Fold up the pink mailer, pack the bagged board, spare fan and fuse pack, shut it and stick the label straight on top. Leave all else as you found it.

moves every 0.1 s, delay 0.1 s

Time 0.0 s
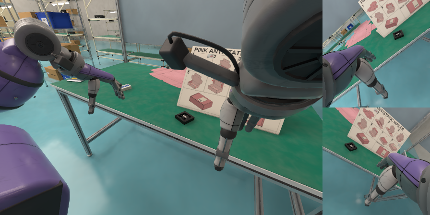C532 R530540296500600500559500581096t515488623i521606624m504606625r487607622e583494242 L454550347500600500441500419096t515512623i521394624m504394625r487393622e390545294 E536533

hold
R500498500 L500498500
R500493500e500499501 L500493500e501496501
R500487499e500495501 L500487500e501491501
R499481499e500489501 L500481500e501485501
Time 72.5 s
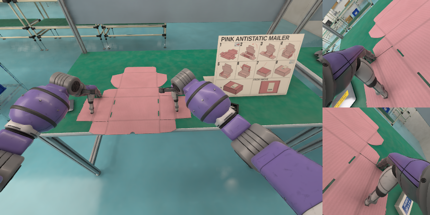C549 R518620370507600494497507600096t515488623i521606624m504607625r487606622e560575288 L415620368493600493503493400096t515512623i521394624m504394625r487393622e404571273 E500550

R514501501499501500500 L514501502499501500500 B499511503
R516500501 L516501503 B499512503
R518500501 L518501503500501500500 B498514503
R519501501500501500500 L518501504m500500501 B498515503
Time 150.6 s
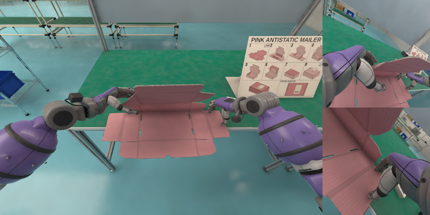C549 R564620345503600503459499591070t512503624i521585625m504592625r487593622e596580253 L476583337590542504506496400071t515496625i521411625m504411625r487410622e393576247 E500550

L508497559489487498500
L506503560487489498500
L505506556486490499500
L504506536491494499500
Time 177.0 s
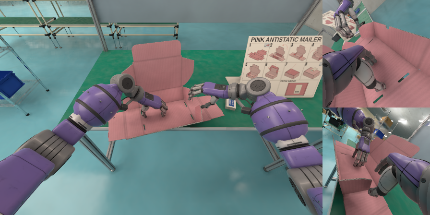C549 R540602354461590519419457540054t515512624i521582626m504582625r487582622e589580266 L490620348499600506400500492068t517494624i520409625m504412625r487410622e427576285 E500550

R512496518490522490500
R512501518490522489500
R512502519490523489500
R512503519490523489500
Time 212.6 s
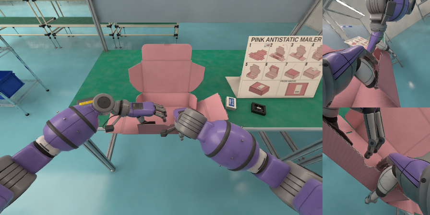C549 R519621332512599504490497599096t516492623i521606624m504607625r487607622e580585267 L493613334544589507412545485053t515486624i521418626m504418625r487417622e408578270 E500550

L473500517500486500500t501501499
L471501512500480500500e478493482
L470501507500477500500t500502500
L470501501500476500500
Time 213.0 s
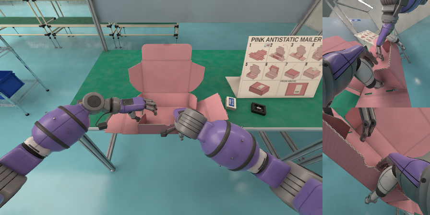C549 R519621332512599504490497599096t516492623i521606624m504607625r487607622e580585267 L482612341542589515416545469053t516487624i521418626m504418625r487417622e403577266 E500550

L473497497500477500500
L483474497500486500500
L494454499500495500500
Rm502483503 L499461502
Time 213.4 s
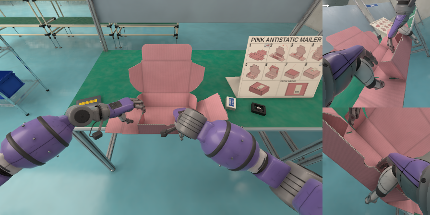C549 R519621332512599504490497599096t516492623i521606624m504607625r487607622e580585267 L472609340536589527428545447055t515488624i521418626m504418625r487417622e393571257 E500550

L501486501
hold
hold
hold
hold
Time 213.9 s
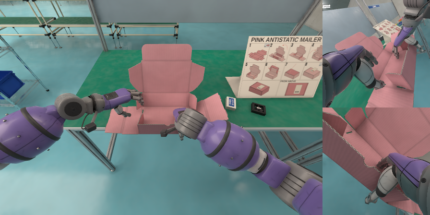C549 R519621332512599505490497599096t516492623i521606624m504606625r487607622e580585267 L471599340536589527429545446055t515488624i521418626m504418625r487417622e391568258 E500550

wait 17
Rt501500500
hold
hold
hold
hold
Rt499500500
hold
hold
hold
hold
hold
hold
L500500502e503505498
Le510516495
L501501501e516525491
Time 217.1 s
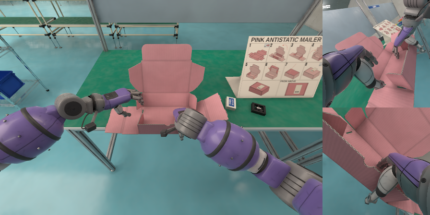C549 R519621332512599504490497599096t516491623i521606624m504606625r487607622e580585267 L471599341536589527429545446055t515488624i521418626m504418625r487417622e391569258 E500550

Rt500501500 Le521529490
Le525530490
Le527529491
Le530527493
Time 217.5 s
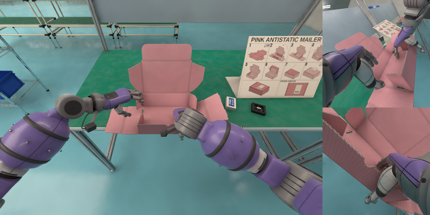C549 R519621332512599505490497599096t516492623i521606624m504606625r487607622e580585267 L471599340536589527429545446055t515488624i521418626m504418625r487417622e399580254 E500550

Le534527494
Rt500501500 Le529520496
Rt500501500
hold
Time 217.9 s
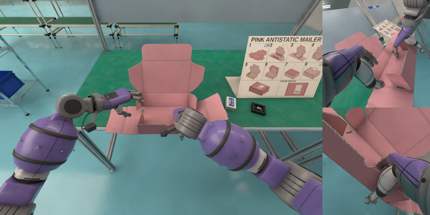C549 R519621332512599505490497599096t516492623i521606624m504606625r487607622e580585267 L471599340536589527429545446055t515488624i521418626m504418625r487417622e411590251 E500550

hold
hold
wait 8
L483503495502501497500t500501500i500499500m500499500r500499500
L465505488504501495500t500507500i500493500m500494500r500494500e485498473
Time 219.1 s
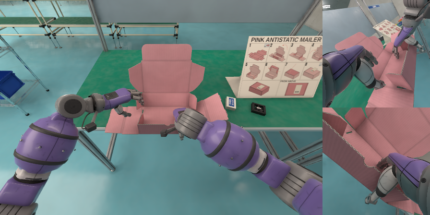C549 R519621332512599505490497599096t516492623i521606624m504606625r487607622e580585267 L471599341536589527429545446055t515488624i521418626m504418625r487417622e412590251 E500550

L450507482505502493500t500512500i500488500m500488500r500488500e482498464
Rm502484502 L445507480506502491500t500516500i500484500m500484500r500484500e486497464
L442510480506503491500t500517499i500484499m500483500r500483500e491498467
L445514481506502492500t500513498i500489498m500487500e496499475
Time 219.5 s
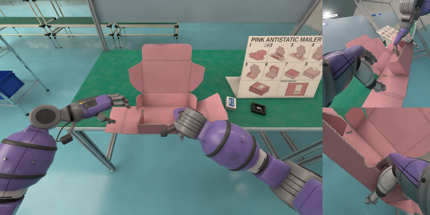C549 R519621332512599505490497599096t516492623i521606624m504606625r487607622e580585267 L454600334545583532432555451079t515500625i521406626m504406625r487405622e406589238 E500550

L463523488504502494500m500493500r500494500
L483530496
L500534503500501499500t500501500
L508531507
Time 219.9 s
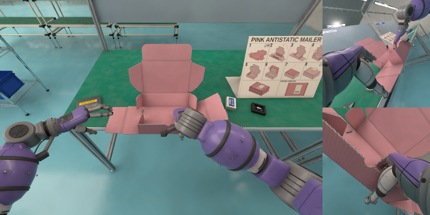C549 R519621332512599504490497599096t516492623i521606624m504607625r487607622e580585267 L438608329553577536436564457096t515512623i521399626m504394625r487394622e406590232 E500550

L515521512
L519511515
L519504514
L515499511
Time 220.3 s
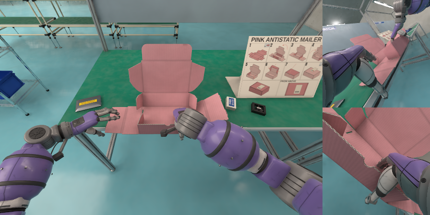C549 R519621332512599504490497599096t516492623i521606624m504607625r487607622e580585267 L443617332553577536436564457096t515513623i521399626m504394625r487393622e411593236 E500550

Rm502484503 L511484508
L509470506500499499500t501492503
L509461505499498496500t503488505
Rm502483503 L509461504497497493500t503487505
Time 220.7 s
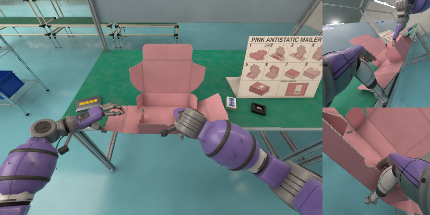C549 R519621333512599504490497599096t516492623i521606624m504607625r487607622e580585267 L448611335552577536436564457096t513521619i521399626m504394625r487393622e411592238 E500550

L509463505495496488500t503487505
L510464507492493483500t503489504
L509470509490491478500
L507477510489490476500
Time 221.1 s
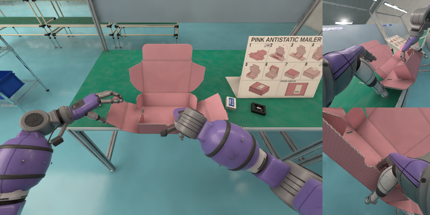C549 R519621332512599504490497599096t516492623i521606624m504607625r487607622e580585267 L451595337561571534449568448096t516509624i521399626m504394625r487393622e410592239 E500550

Rm503483503 L505486512488490475500t500498500
L504493517486491476500t500499500
L503502527484494482500t500501500
L503509535482498488500
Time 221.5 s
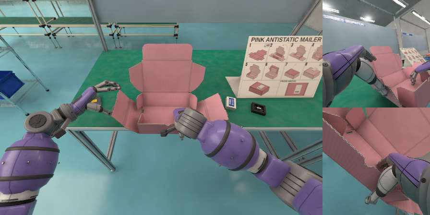C549 R519621333512599504490497599096t516492623i521606624m504607625r487607622e580585267 L454588341578553532481570431096t516508624i521399626m504394625r487393622e415595240 E500550

L501515539480499492500t500501500
L500518539478498493500t500501499
L500520537477496494500
L500522535475495495500t501501499
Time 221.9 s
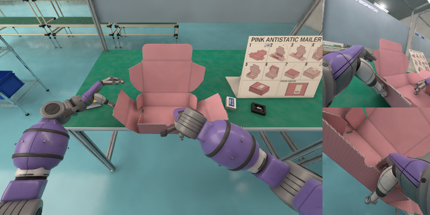C549 R519621332512599505490497599096t516492623i521606624m504606625r487607622e580585267 L455592355585549520492550414096t515510624i521399626m504394625r487393622e415591253 E500550

L500524531473493495500
L500524525474493496500
L500516514483495498500t501500501
hold
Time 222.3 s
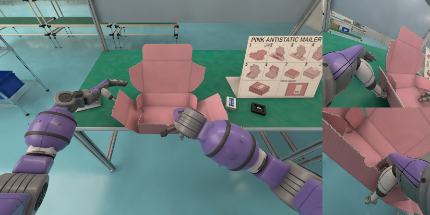C549 R519621332512599505490497599096t516492623i521606624m504606625r487607622e580585267 L455601367588547509501516401096t515512622i521399626m504394625r487393622e416586266 E500550

hold
L501501501
hold
hold
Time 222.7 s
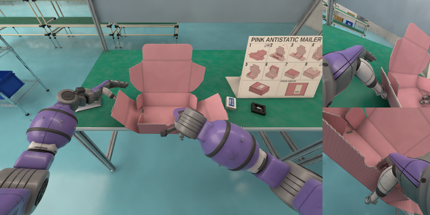C549 R519621332512599505490497599096t516492623i521606624m504606625r487607622e580585267 L455603368588547508503510401096t515513623i521399626m504394625r487393622e415585267 E500550

hold
hold
hold
Lt502498500
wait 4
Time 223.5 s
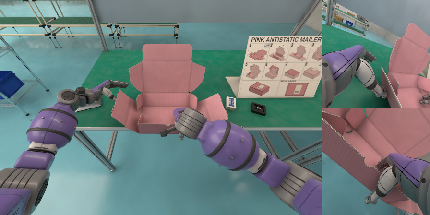C549 R519621332512599505490497599096t516492623i521606624m504606625r487607622e580585267 L455603368588547508503510401096t515511623i521399626m504394625r487393622e415585267 E500550

Lt502498501
hold
Lt502497501
hold
Lt502497500
Lt502497500
Lt502498500
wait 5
Rm503483502
hold
Lt501499500
hold
hold
hold
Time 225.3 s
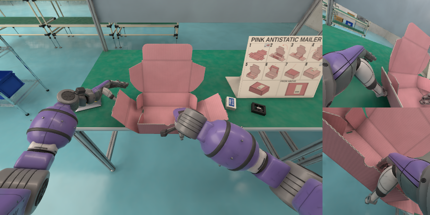C549 R519621332512599504490497599096t516492623i521606624m504606625r487607622e580585267 L455603368588547508503510401096t516508623i521399626m504394625r487393622e415585267 E500550

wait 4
Rt499501500
hold
L507502502497500499500
L520503504492501498500
L531505504487501498500
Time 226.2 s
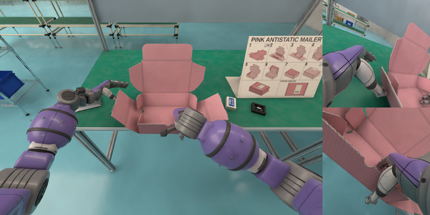C549 R519621333512599504490497599096t515492623i521606624m504606625r487607622e580585267 L456603368588547507503509400096t515508623i521399626m504394625r487393622e416585267 E500550

Rm502483503 L534507503485500498500
L528504501488497499500
L517494499494495502500e495499498
Rt501500500 L507486497499494505500e488498492
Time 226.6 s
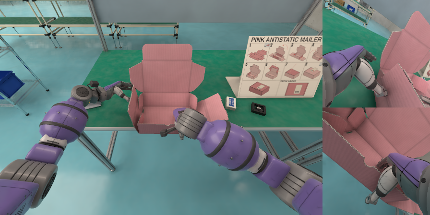C549 R519621332512599504490497599096t515492623i521606624m504606625r487607622e580585267 L468604368589545499503491400096t516509623i521398626m504394625r487393622e419584271 E500550

L503482496502494506500e487498491
L504483495503494506500
L506484494503494506500
L508486492503495506500t502500500
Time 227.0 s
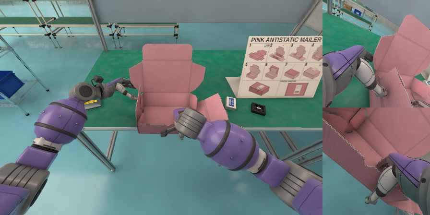C549 R519621333512599504490497599096t516492623i521606624m504607625r487607622e580585267 L470598367585552507512493401096t515508623i521398626m504394625r487393622e414584268 E500550

L509486491503495506500
L509490489503496505500i500495498
L508495487502496505500i500494498
Rt499500500 L506500488502497504500i500494498
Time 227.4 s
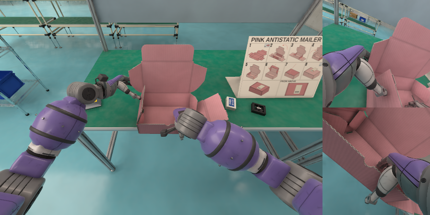C549 R519621333512599504490497599096t516492622i521606624m504606625r487607622e580585267 L473592363580558515519499402096t515507623i521398625m504394625r487393622e413585264 E500550

Li500495498
L502502499
hold
hold
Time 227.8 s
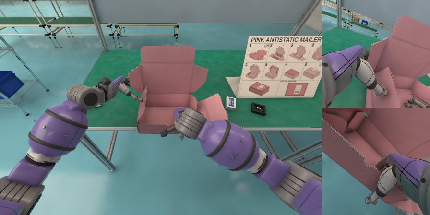C549 R519621333512599504490497599096t515492622i521606624m504606625r487607622e580585267 L474592360578560518522501402096t517507623i521394624m504394625r487393622e413587261 E500550

hold
Rm503483502
Li501497499
hold
Rm503483503 Lt500501500
hold
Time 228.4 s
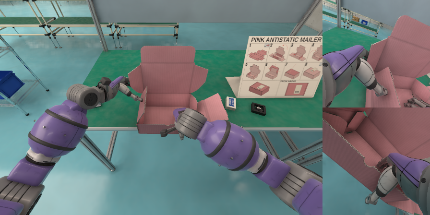C549 R519621333512599504490497599096t515492622i521606624m504606625r487607622e580585267 L474592360578560518522501402096t516507623i521392624m504394625r487393622e413587261 E500550

Rt501500500 Li500501500
hold
Li500501500
Li500501501
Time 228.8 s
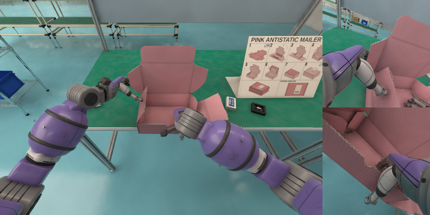C549 R519621333512599505490497599096t516491622i521606624m504607625r487607622e580585267 L474592360578560518522501402096t516506623i522393623m504394625r487393622e413587261 E500550

hold
Rt499501500
hold
Li499501501
hold
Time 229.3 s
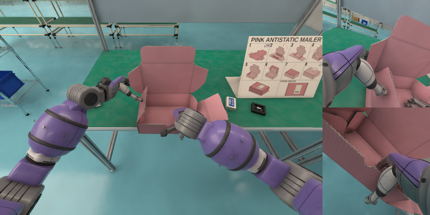C549 R519621333512599505490497599096t516492622i521606624m504607625r487607622e580585267 L474592360578560518522501402096t516506623i521394624m504394625r487393622e413587261 E500550

hold
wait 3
Li501498499
Li501497499
hold
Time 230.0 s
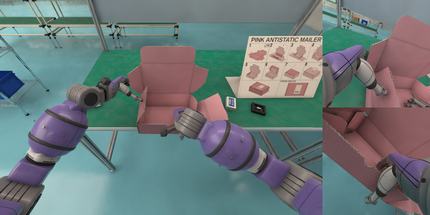C549 R519621333512599505490497599096t516492622i521606624m504607625r487607622e580585267 L474592360578560518522501402096t516506623i521397625m504394625r487393622e413587261 E500550

Lt500502500
Li500499500
hold
hold
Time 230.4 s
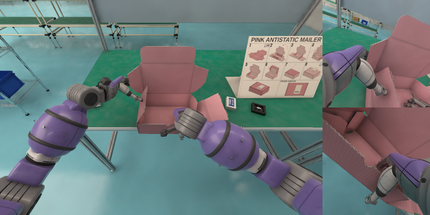C549 R519621333512599505490497599096t516492622i521606624m504607625r487607622e580585267 L474592360578560518522501402096t516507623i521394624m504394625r487393622e413587261 E500550

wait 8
L504505495
L506507489499501500500t500501500
L508509486499502500500
L509510487501502499500
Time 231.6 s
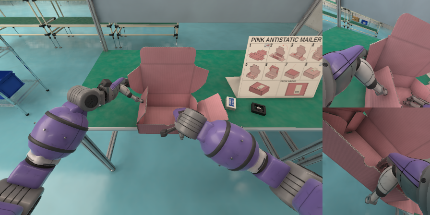C549 R519621333512599505490497599096t516492622i521606624m504606625r487607622e580585267 L475593357578560518522501402096t516507624i521394624m504394625r487393622e413587260 E500550

L511513490504503497500i500501500
L511516493507505496500t499502499
L506517498509508498500
L501518500509509501500t498502499
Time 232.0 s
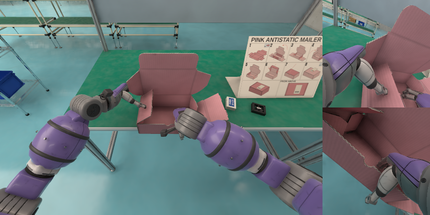C549 R519621333512599505490497599096t516492622i521606624m504607625r487607622e580585267 L478596353581556518518506402096t517506624i521392623m504393625r487393622e413589255 E500550

L498519501506506502500t496501499i500503501
L497520502503503501500i500503501
L498515502t493501500
Rm502482503 L499510501501501501500t491500500
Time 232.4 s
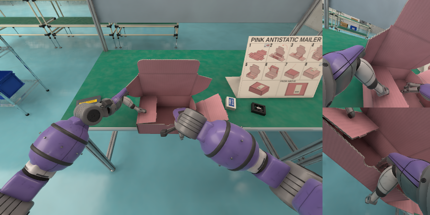C549 R519621333512599505490497599096t516492622i521606624m504607625r487607622e580585267 L478601353582555516509514401096t521507623i521394624m504393625r487393622e409588254 E500550

L499507501t489500500i499503501
Lt488500499i499504501
Lt487500499i499506501
Lt486499499i499506502
